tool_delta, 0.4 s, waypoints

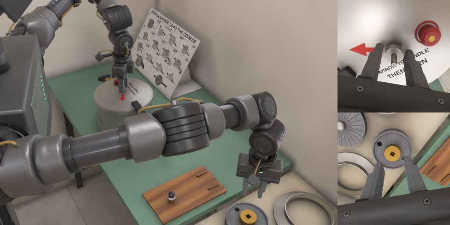R 262 791 650, 0 100 0, -98 0 22, 32. L -150 803 1164, 0 100 0, 20 0 98, 33. Base. Camera 988, 2 62 78, 100 -3 0

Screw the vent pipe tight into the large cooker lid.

R500500500 L500500500500500480500 B500500500
